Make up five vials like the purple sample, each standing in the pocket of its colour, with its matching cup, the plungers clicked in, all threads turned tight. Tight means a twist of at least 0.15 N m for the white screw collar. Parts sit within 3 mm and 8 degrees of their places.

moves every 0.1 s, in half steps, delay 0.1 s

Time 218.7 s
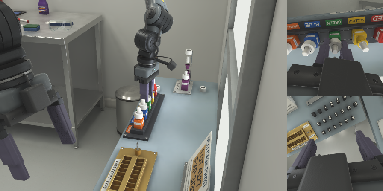C527 R461581350530594483450500413094e374548413 L505630494500600500558500581027e503512554

L499502502502608501500
L499502502500606500500
L499502502500606500500
L500502500500594500500
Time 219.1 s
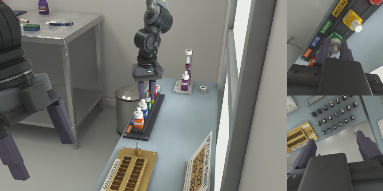C527 R461581350530594483450500413094e374549413 L505630494500600500600500504027e508509551

L499502497500574500500
L498502499500546500500
hold
hold
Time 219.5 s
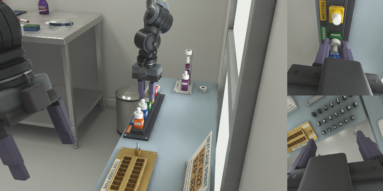C527 R461581350530594483450500413094e374549413 L505630494500600500592500461028e510508550

L498500499500504500510
L498500499500504500509
hold
hold
hold
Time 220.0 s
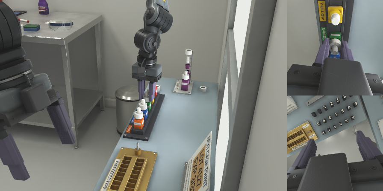C527 R461581350530594483450500413094e374549413 L504630494500600500592500460037e510508550

hold
L503498499
L502486501
L502470501500498500504
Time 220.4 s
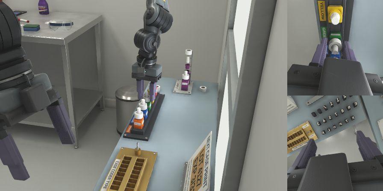C527 R461581350530594483450500413094e374549413 L504629494500600500591500459036e510508550

L503456508500484500500
L505450516500466500500
L507464533502438501500
L510482546500414500500
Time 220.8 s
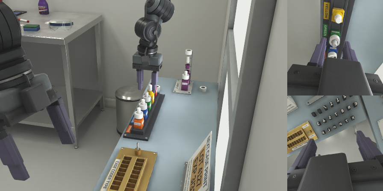C527 R461581350530594483450500413094e374549413 L506619498500600500599500486040e509501557

L510492550500404500500
L511496548500400500500
L510498541500400500500
L509500539500400500500
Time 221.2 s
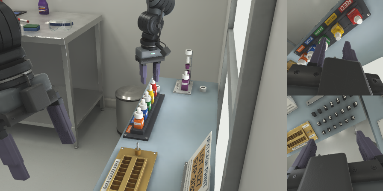C527 R461581350530594483450500413094e374549413 L508618508500600500587500549040e505497562

L509500539500400500500
L508502536500400500500
L508502536500400500500
L509502534500400500500e494484511
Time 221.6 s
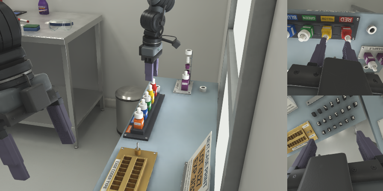C527 R461581350530594483450500413094e374549413 L510618516500600500528500596040e502494567

L508504536500400500500e495484509
L508506531500402500500
L506506532500402500500
L507506533500400500500
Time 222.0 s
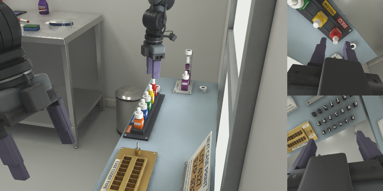C527 R461581350530594483450500413094e374548413 L511619524500600500446500584040e500490570

L509506534501400498500
L507508533500400500500
L507510533500400500500
L507510533500400500500
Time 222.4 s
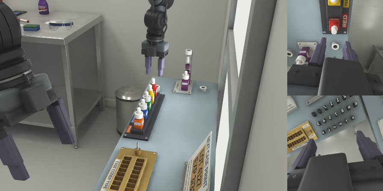C527 R461581350530594483450500413094e374548413 L513621532500600500403500523040e498489572

L507512533500400500500
L507514533500402500500
L509518534500400500500
L507522533500400500500
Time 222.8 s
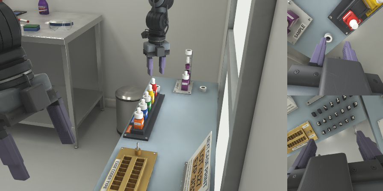C527 R461581350530594483450500413094e374548413 L515624538500600500410500457040e497489573

L508528531500400500500
L506534528500402500500
L505544521500404500500e499532488
L502550513500412500500
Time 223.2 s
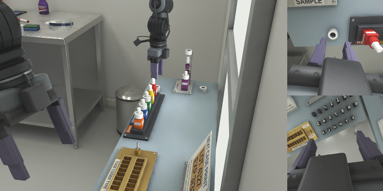C527 R461581350530594483450500413094e374548413 L516631545500600500464500407040e496492572

L503542504500442500500
L499532502500470500500
L500518500
hold
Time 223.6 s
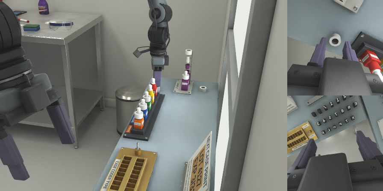C527 R461581350530594483450500413094e374549413 L517639546500600500502500400040e495500569

hold
hold
L500512500
L502524501
L500526500
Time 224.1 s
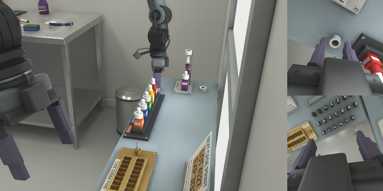C527 R461581350530594483450500413094e374549413 L517641546500600500502500400040e495502568

L500520500
L500510500
L500504500
hold
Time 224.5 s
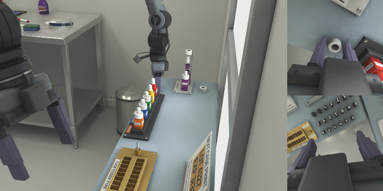C527 R461581350530594483450500413094e374549413 L517645546500600500502500400040e494506566

L500500500500500500475
hold
L500500500
hold
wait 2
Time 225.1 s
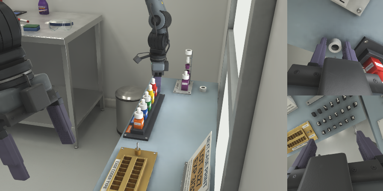C527 R461581350530594483450500413094e374549413 L517645546500600500502500400028e494506566

hold
hold
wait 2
L500486500
L500468500
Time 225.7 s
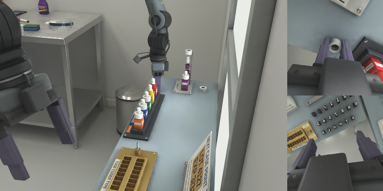C527 R461581350530594483450500413094e374549413 L517644546500600500501500400027e494505567

L501442498501502503500
L497422492500502504500
L495416475499502506500
L490422454499502506500
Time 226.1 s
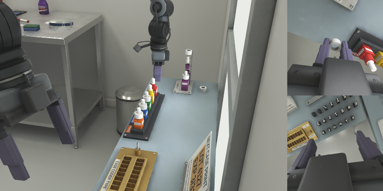C527 R461581350530594483450500413094e374549413 L516631545499600500500500400027e495496571

L485436434499504506500
L480450422499504506500
L480464413501504507500
L480478408500502509500
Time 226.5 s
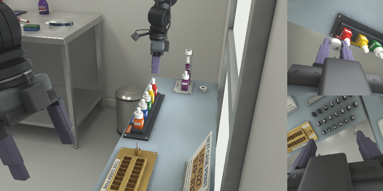C527 R461581350530594483450500413094e374549413 L512616527493600500497500400027e498490572

L478496407499502506500
L479510415500502504500e515554463
L485526442e511546465
L496540473499502502500
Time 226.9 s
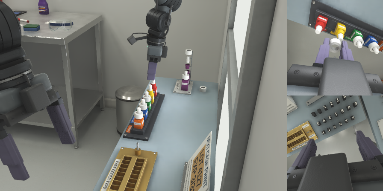C527 R461581350530594483450500413094e374548413 L508618510490599500496499400027e500500565

L497542492
L499532497
L500518500
hold
